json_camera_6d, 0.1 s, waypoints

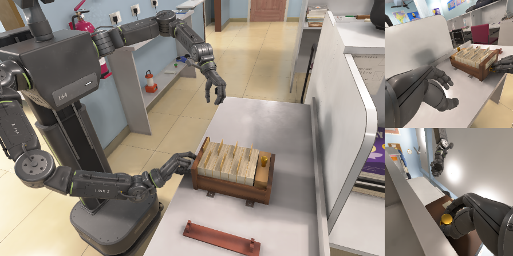R 8 125 789, 96 14 22, 18 -96 -19, 21, tips 13 22 104, 20 55 105, 5 57 105, -8 33 50, -17 33 45. L 79 -105 901, -13 96 25, -75 -26 60, 28, tips 12 -19 104, 20 -59 105, 5 -59 106, -8 -34 55, -17 -32 50. Base. Camera 598, -8 -80 -59
{"right": {"position": [0.008, 0.125, 0.789], "rotation": [-0.188, -0.227, 0.956, 0.185, -0.964, -0.192], "gripper": 0.021, "thumb": [0.013, 0.022, 0.104], "index": [0.020, 0.055, 0.105], "middle": [0.005, 0.057, 0.105], "ring": [-0.008, 0.033, 0.050], "little": [-0.017, 0.033, 0.045]}, "left": {"position": [0.079, -0.105, 0.901], "rotation": [-0.645, 0.106, -0.757, -0.753, -0.259, 0.605], "gripper": 0.028, "thumb": [0.012, -0.019, 0.104], "index": [0.020, -0.059, 0.105], "middle": [0.005, -0.059, 0.106], "ring": [-0.008, -0.034, 0.055], "little": [-0.017, -0.032, 0.050]}, "base": [0.000, 0.000, 0.000]}

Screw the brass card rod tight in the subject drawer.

{"right": {"position": [0.008, 0.127, 0.788], "rotation": [-0.183, -0.323, 0.928, 0.151, -0.942, -0.298], "gripper": 0.026, "thumb": [0.012, 0.018, 0.104], "index": [0.019, 0.057, 0.105], "middle": [0.005, 0.059, 0.105], "ring": [-0.008, 0.034, 0.051], "little": [-0.017, 0.033, 0.046]}, "left": {"position": [0.079, -0.104, 0.900], "rotation": [-0.636, 0.113, -0.764, -0.761, -0.255, 0.596], "gripper": 0.028, "thumb": [0.012, -0.018, 0.104], "index": [0.020, -0.059, 0.105], "middle": [0.005, -0.059, 0.106], "ring": [-0.008, -0.034, 0.055], "little": [-0.018, -0.033, 0.049]}, "base": [0.000, 0.000, 0.000]}
